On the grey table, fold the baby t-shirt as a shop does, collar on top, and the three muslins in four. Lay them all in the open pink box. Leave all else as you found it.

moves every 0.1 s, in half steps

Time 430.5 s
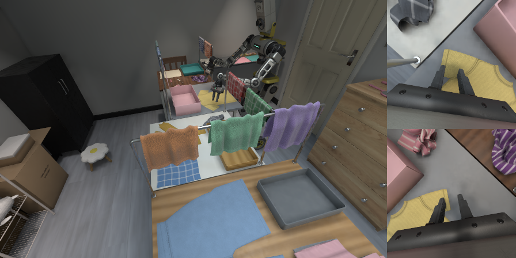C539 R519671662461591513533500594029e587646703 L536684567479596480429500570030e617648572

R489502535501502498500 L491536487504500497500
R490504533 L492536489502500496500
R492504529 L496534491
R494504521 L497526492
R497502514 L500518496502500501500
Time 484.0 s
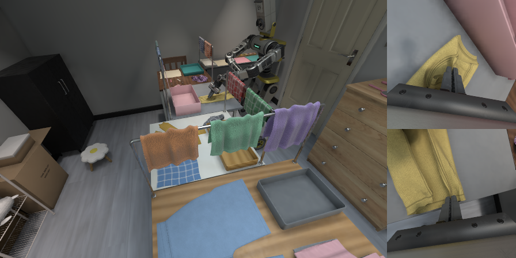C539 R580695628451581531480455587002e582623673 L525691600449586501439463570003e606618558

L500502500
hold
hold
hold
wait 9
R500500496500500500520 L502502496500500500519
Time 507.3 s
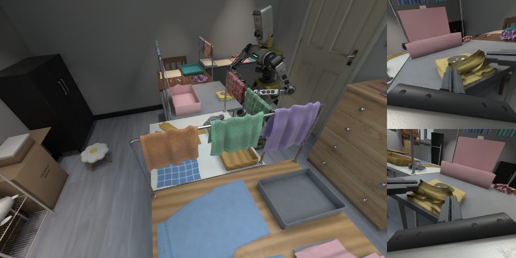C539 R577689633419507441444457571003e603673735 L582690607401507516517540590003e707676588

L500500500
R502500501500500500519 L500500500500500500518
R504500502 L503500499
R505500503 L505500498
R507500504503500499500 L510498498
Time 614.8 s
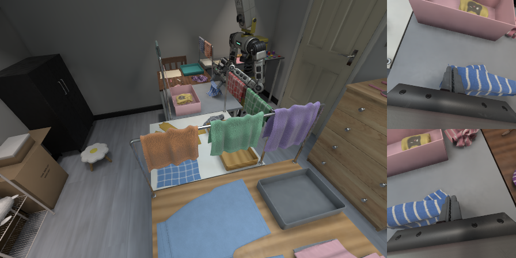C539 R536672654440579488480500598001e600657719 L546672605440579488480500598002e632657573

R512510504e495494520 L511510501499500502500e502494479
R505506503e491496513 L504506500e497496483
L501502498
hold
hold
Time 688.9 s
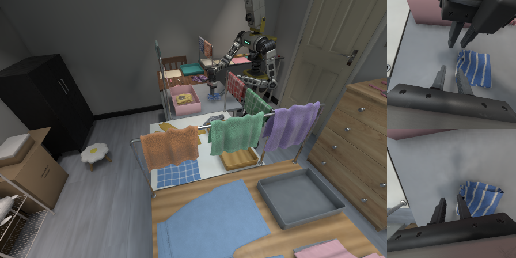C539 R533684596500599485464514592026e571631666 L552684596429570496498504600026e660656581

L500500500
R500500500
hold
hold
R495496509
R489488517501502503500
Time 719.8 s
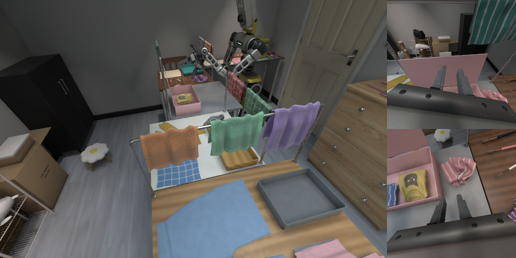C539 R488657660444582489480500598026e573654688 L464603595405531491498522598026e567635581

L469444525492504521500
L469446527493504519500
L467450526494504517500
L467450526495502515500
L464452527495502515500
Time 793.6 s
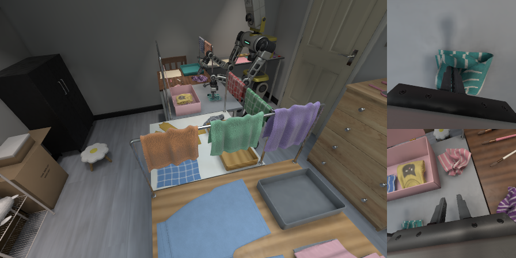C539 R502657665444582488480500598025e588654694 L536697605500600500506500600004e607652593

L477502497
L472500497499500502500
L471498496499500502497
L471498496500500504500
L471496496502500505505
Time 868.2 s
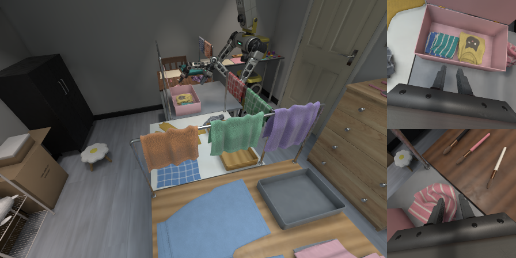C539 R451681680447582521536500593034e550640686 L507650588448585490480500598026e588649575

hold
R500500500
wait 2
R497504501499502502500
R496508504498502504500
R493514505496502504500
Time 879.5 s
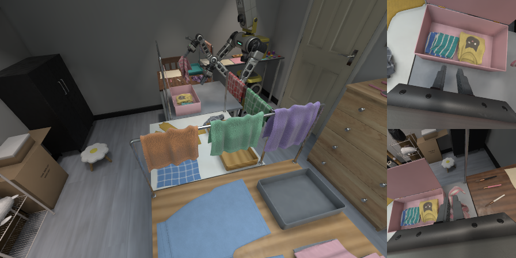C539 R469612663429569485480500598008e545635685 L507650588448585490480500598026e588649575

hold
hold
hold
hold
hold
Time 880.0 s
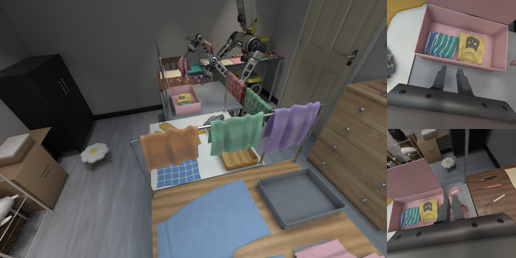C539 R469612663429568485480500598008e545635685 L507650588448585490480500598026e588649575

hold
hold
hold
hold
hold
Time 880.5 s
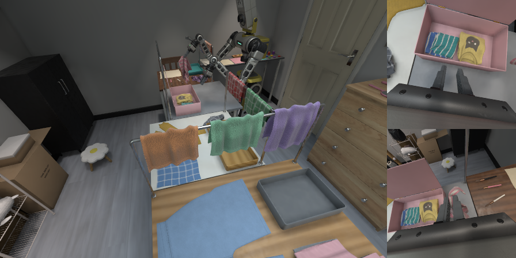C539 R469612663429568485480500598008e545635685 L507650588448585490480500598026e588649575

hold
hold
hold
B497500500
B487500500
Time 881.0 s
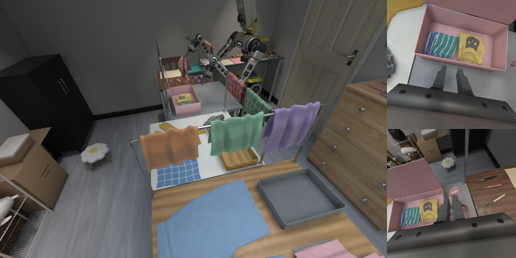C539 R469612663429569485480500598008e546635685 L508650588449585490480500598026e588649575

L502498501499500502500 B473500500
R506496501 B462500500
B460500500
B470500500
B487500500
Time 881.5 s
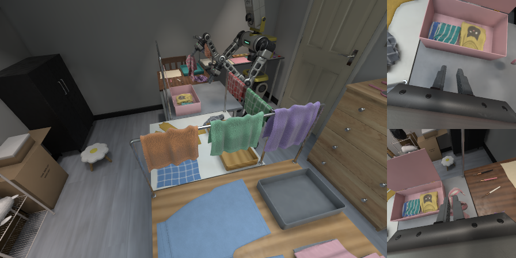C539 R488612667428568485480500598008e563635689 L526649592448584489480500598026e605649578

R494504499500500500500
hold
hold
hold
R500500500
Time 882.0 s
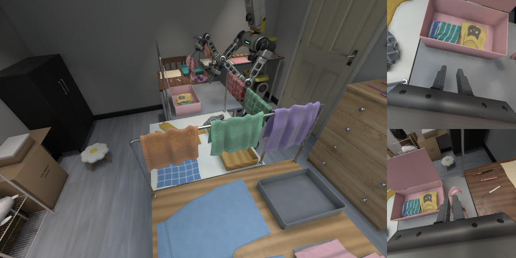C539 R487612667428568485480500598008e563635689 L525650592448585489480500598026e606649578

hold
hold
hold
hold
hold
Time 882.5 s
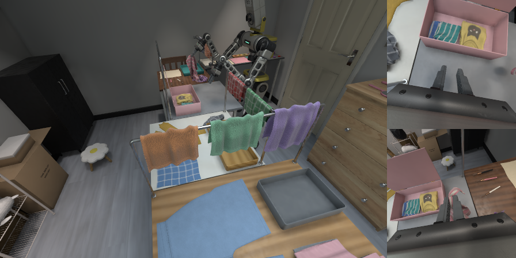C539 R487612667428568485480500598008e563635689 L525650592448585489480500598026e606649578

hold
hold
R505502498 L501502498500502500500
R513502496499500502500 L504504496501504498500
R522506491 L508506493502508496500
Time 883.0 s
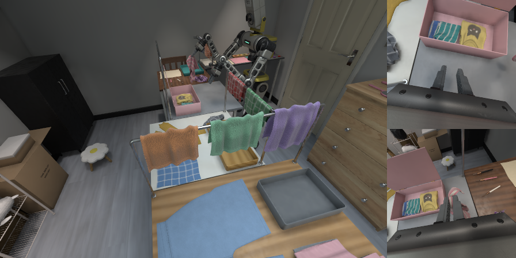C539 R488612667428568485480500598008e564636689 L525650591448585490482500598026e606650578

R531510487500500504500 L510508489500512496500
R540512482500500504500 L513512487500514496500
R547512479500500504500 L515514488500516496500
R544514475500500504500 L513514487501516494500
R540516473 L514512489501516494500
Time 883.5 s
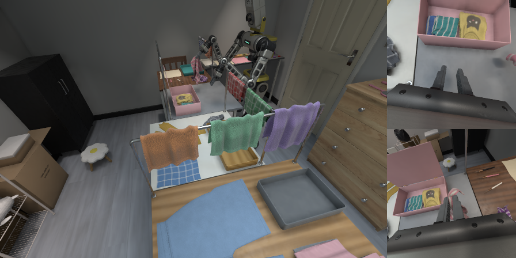C539 R499615662425565485480500598008e572643687 L529653588451587498495500600026e610650573

R535516471 L515514492500514496500
R531516466 L513512496500514496500
R528516463 L511512496500512496500
R528518463 L513514496500512496500
R527518460499500497500 L513514496500512496500
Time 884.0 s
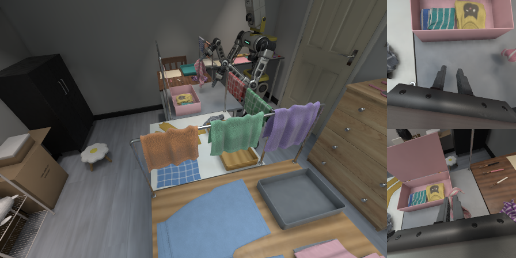C539 R508620652425564485480500598008e579646684 L533657587455589504508500600026e614651570

R526518457 L513512497499512497500
R524518456500500496500 L513512497499510497500
R524518456503500495500 L513512497499510497500
R522518453501500494500 L513512500500510496500
R518520451501500494500 L512512499499508497500
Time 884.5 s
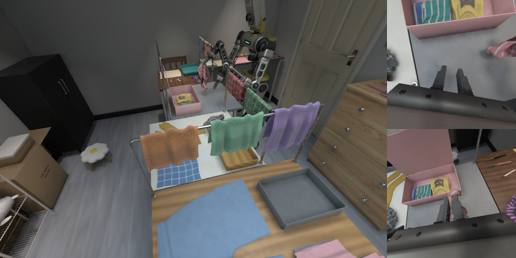C539 R515625640428568486481500598008e583647678 L536660586459591508519500598026e617651567

R514518455501498494500 L509510500499508497500
R512514463 L508508502
R507508472499500497500 L506506501500504500500
R504504484 L504504500500502500500
R502502492501500498500
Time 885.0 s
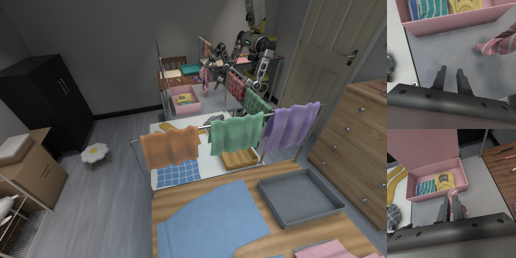C539 R518628631430570486480500598008e585646673 L538662586460591509523500597026e619651566

hold
hold
hold
hold
hold
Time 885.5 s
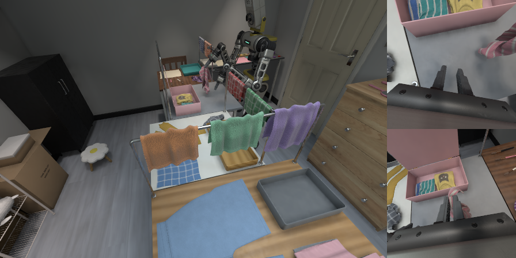C539 R518629631431571486480500598008e585646673 L538662586460591509523500597026e619651566

hold
L497500501
hold
L500500500
hold
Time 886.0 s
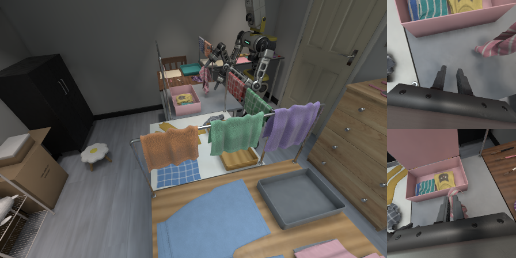C539 R518629631431571486480500598008e585646673 L538662586460591509523500597026e619651566

hold
hold
hold
hold
hold
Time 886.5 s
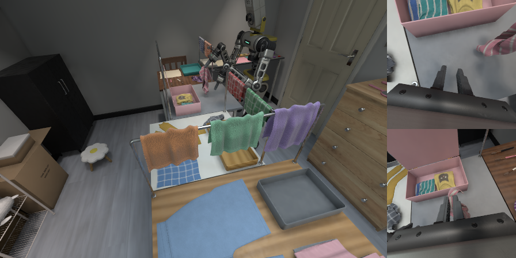C539 R518629631431571486480500598008e585646673 L538662586460591509523500597026e619651566

hold
hold
hold
hold
hold
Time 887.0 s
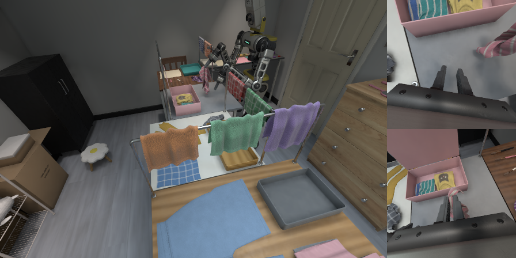C539 R518629631431571486480500598008e585646673 L538662586460591509523500597026e619651566

hold
hold
hold
hold
hold
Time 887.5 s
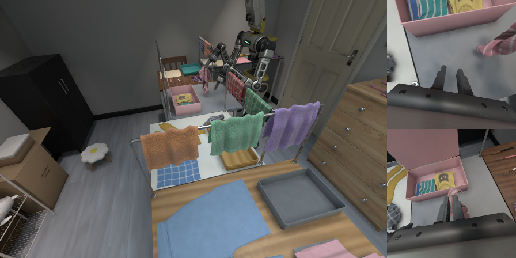C539 R518629631431571486480500598008e585646673 L538662586460591509523500597026e619651566

hold
hold
hold
hold
hold
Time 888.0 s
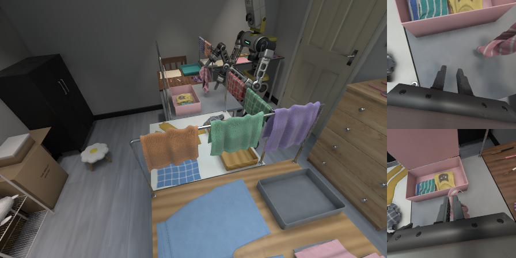C539 R518629631431571486480500598008e585646673 L538662586460591509523500597026e619651566

hold
hold
hold
hold
hold
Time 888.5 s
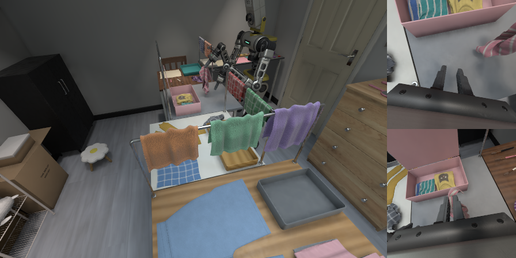C539 R518629631431571486480500598008e585646673 L538662586460591509523500597026e619651566

hold
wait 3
R502502501
R502506501
R503512504501500498500e499504511
R506518505500500496500e495506518
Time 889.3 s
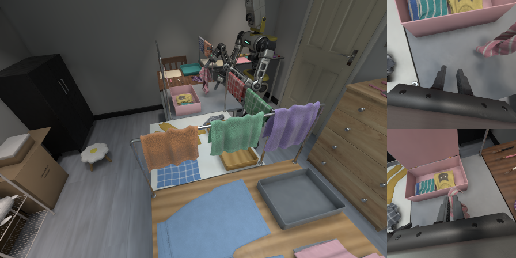C539 R518630631431571486480500598008e585647675 L538662586460591509523500597026e619651566

R510524507500500496500e496508525
R514530507501500494500e503512524
R518536509502500492500e512514520
R519540512502500492500e512516524
R520540514502500492500e514516525
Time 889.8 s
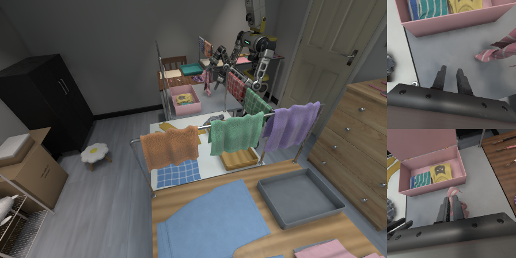C539 R522639633436575487480500598008e587650681 L538662586460591509523500597026e619651566

R523538516503500490500e519514521
R525538517501500489500
R525538517501500489500 L500500500
R527536518503500490500
R529536519504500488500
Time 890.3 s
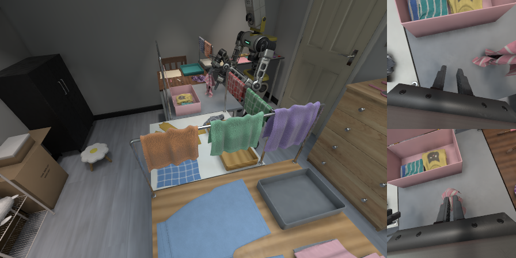C539 R529649638443581488480500598008e593654686 L538662586460591509523500597026e619651566

R528534521502500487500
R528534521501500489500
R528534521503500490500e517510529
R528532521503500490500e514508530
R529532522503500490500e521508524
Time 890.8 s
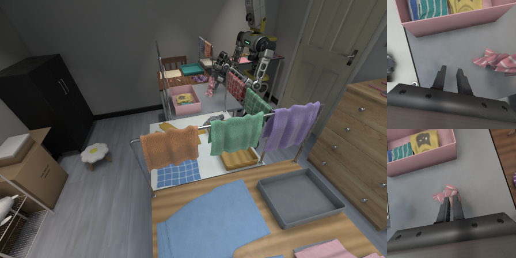C539 R537659644451587490480500598008e599657692 L538662586460591509523500597026e619651566

R531532523501500489500
R529532523501500489500
R527532522503502490500
R527532522503502490500
R527532522503500490500
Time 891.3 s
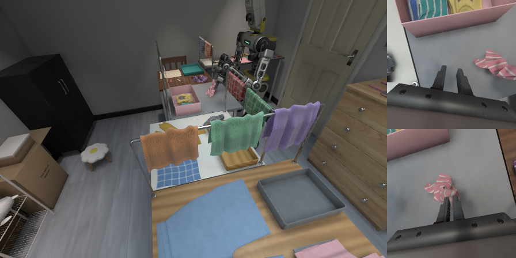C539 R545668650460591492480500598008e607659698 L538662586460591509523500597026e619651566

R526534524504500488500e534504513
R524532523501500489500e533504510
R521528520500500491500
R518524518502500492500
R515520514503500495500
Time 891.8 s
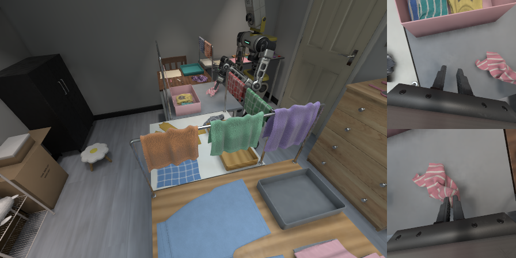C539 R551676656469595493480500598008e614660703 L538662586460591509523500597026e619651566

R512516511502500496500
R507510508500500496500
R504506504
hold
hold
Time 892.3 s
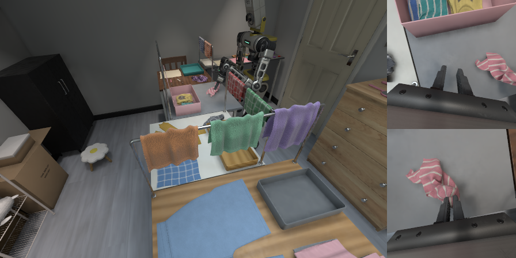C539 R553679658471596494480500598008e616660704 L538662586460591509523500597026e619651566

hold
L499502502
L496502504501496498500
L491504509503492495500
L488508514505488494500
L485510517506484492500
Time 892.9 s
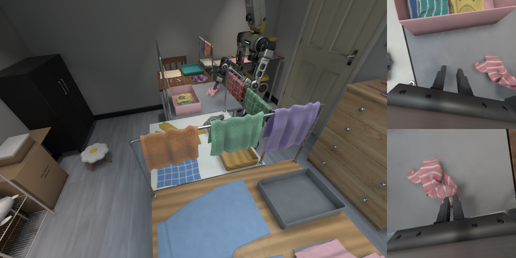C539 R553679658471596494480500598008e616660704 L536663588463592509518497598026e616651569

L480512521507480490500
L478516527508476488500
R499500502 L476518530509474487500
L475518532510470485500
L475518532510468485500
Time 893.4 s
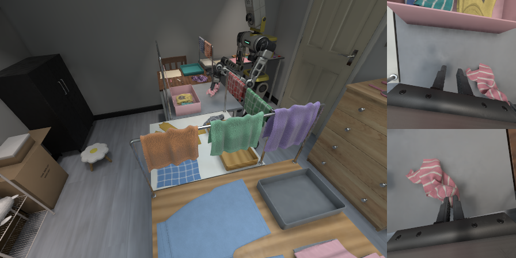C539 R553679658471596494480500598008e616660704 L530668596472596509493488599026e607650578

L478518534509468487500
L483516534509468487500
L487516534509468487500
L490516533508468488500
L493516532508468488500
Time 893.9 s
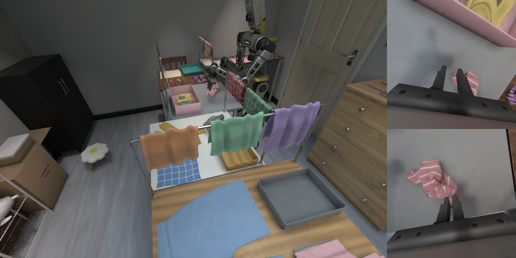C539 R553679658471596494480500598008e616660704 L526673605482598511461483591026e601649590

L494516533509468487500
L494516533509468487500
L494516533508468488500
L494516533508468488500
L495516531508468488500e489490521
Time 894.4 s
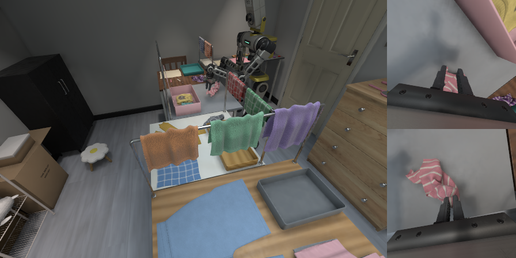C539 R553679658471596494480500598008e616660704 L524677614490598514433483572026e598646599

L495514531508466488500e489490504
L497514532506466488500e488492496
L498514530506468488500e488492501
L498514530508468488500e490492502
L499514533508466488500e490492497
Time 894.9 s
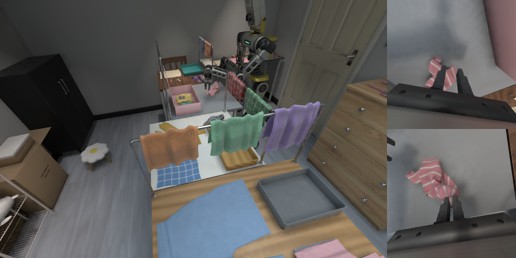C539 R553678658471596494480500598008e616660704 L523681623496598519412488546026e594644600

L501514530505466489500e493494501
L502512528505468489500e495496506
L503510529505468489500e496496504
L503510524505472491500e496498498
L503510520505476491500e497498496
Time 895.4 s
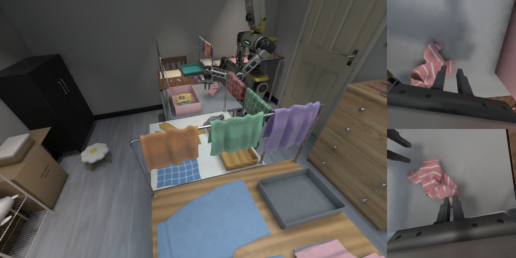C539 R553679658471596494480500598008e616659705 L524685631500597523402496517026e593642600

L504508515504482493500e499500502
L503504513503486495500
L503504508502490496500
L502502505501494498500
hold
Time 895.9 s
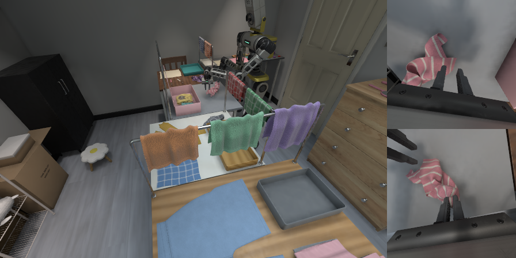C539 R553679658471596494480500598008e616660704 L524686634501597526400500504026e593642602

hold
hold
L499504502
L498510504499500497500
L494516508500498496500
L493520510500498496500
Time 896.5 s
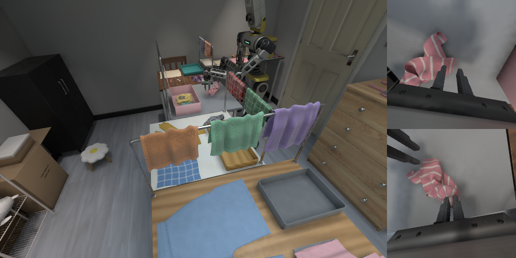C539 R553679658471596494480500598008e616660704 L524688635503597526400502504026e592641603

L494522508500498496500
L495524506500498496500
L497524505
L497524505
L500524504
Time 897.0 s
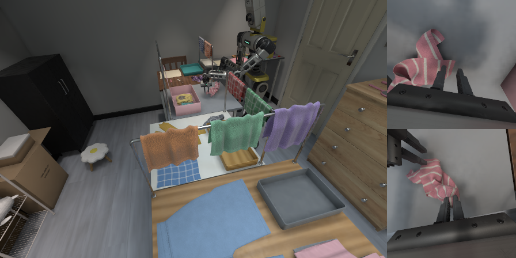C539 R553679658471596494480500598008e616660704 L522695637506596526400505503026e589638604

L501524503
L500520500
L498512499
L500506500
hold
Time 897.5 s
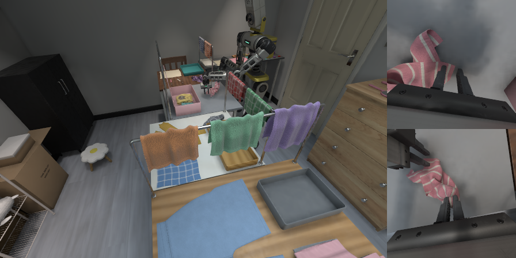C539 R553679658471596494480500598008e616660704 L522699637505596526400505503026e589638605

hold
L502504501500500500497
L504506502
L504506500501500498497
L506506501
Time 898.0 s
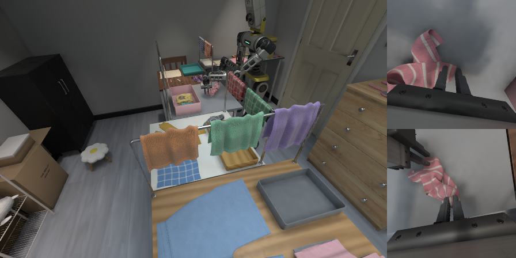C539 R553679658471596494480500598008e616660704 L522699637505596526400505502020e589638605

L506506501498500499497
L508508502
L506508501501500498497
L507508499
L507508499500500500497
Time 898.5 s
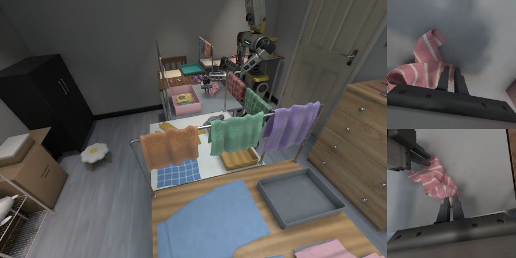C539 R553679658471596494480500598008e616660704 L524699637505596526400505503011e590639605

hold
L504508500499500497497
hold
L504508500501500498497
L504508500500500500500
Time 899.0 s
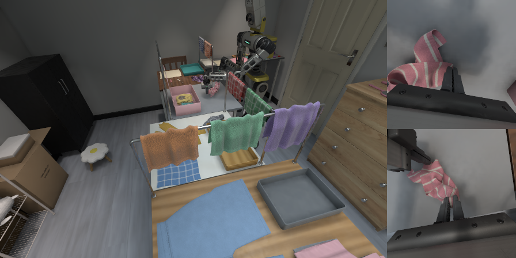C539 R553679658471596494480500598008e616660704 L524699638505596526400505503001e590639605

hold
hold
hold
R500500500500500500497 L504506497499500497497
R500498500 L504500497498502499500
R497496501 L502492496498506499500
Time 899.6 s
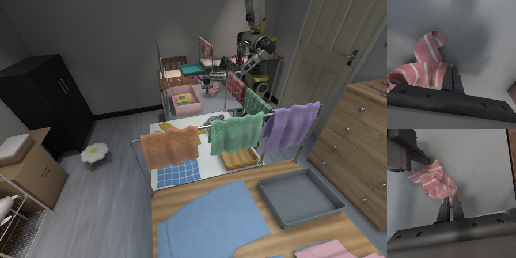C539 R553678658471596494480500598008e616660704 L524699637506597525400505503001e591640605

R497496501500500500497 L500482496497508501500
R497494501499500502497 L498470495496510503500
R495492502 L501466494495512502500
R492488503501500503497 L500462491494514504500
R490486502501500503500 L499458488491516504500e491494482
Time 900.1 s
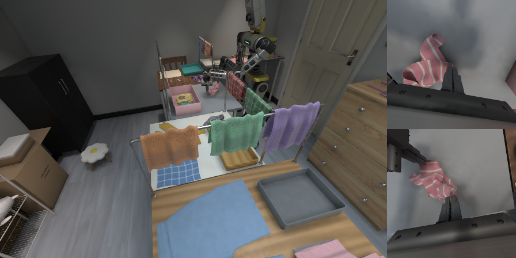C539 R552676659470595494480500598002e615660704 L524691636506598521401503514001e590640604

R488482501500500504500 L499458484489520504500e487490473
R485480499499500506500 L500460482488522505500e487492478
R482476500498500508500 L500462482488522505500
R479474501498500508500 L500462478486524506500
R478474500498500508500 L503466477485524508500
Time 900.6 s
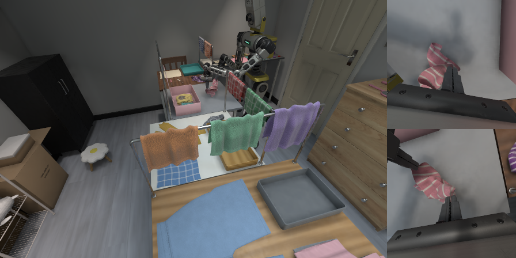C539 R547670659464593493480500598002e611659703 L524680631504600508406501534001e587638598

R474472498498500508500 L501468476485522508500
R474472498498500508500 L501466476485522508500
R474472498497500510500 L501466476485524508500
R475472496499500511500 L501468476485524508500
R473472495500500509500 L498468477486522511500
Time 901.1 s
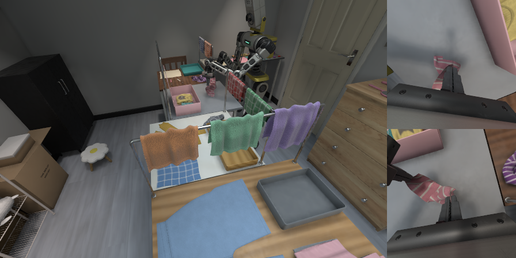C539 R540662658456589491480500598002e605659701 L525670624496600493416500554001e587637593

R473472495498500508500 L498466477486522511500
R473472495498500508500 L498464477487522509500
R474474494498500508500 L498466477488522510500
R475476492498500508500 L497468476487522512500
R473474491498500508500 L495466475487522512500
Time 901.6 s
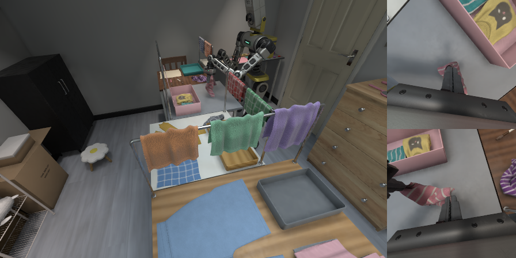C539 R533655656449586489479500598002e599657699 L524661617483597483429500570001e586636586

R471474490498502508500 L496466478488524514500
R471472490498502508500 L496466478488524514500
R471472490499500506500 L494466477488522514500
R471472490499500506500 L492466476490522515500
R470472489498500508500 L492464476490522515500
